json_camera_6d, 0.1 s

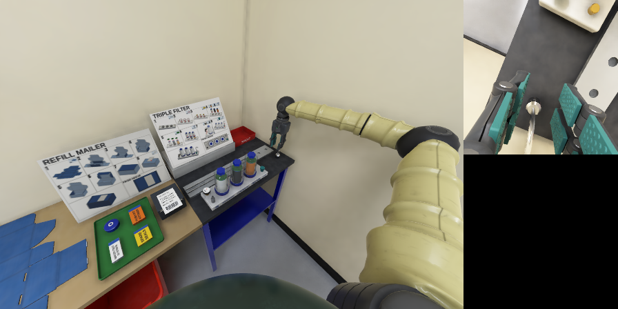R 262 -59 902, -2 79 61, -73 -43 54, 36. Base. Head -16 39. Camera 1465, 0 -78 -63
{"arm": {"position": [0.262, -0.059, 0.902], "rotation": [-0.688, 0.437, -0.579, -0.725, -0.432, 0.536], "gripper": 0.036}, "base": [0.000, 0.000, 0.000], "head": [-0.286, 0.679]}

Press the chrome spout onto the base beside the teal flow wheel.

{"arm": {"position": [0.292, -0.083, 0.932], "rotation": [-0.649, 0.502, -0.571, -0.760, -0.411, 0.503], "gripper": 0.036}, "base": [0.000, 0.000, 0.000], "head": [-0.286, 0.679]}
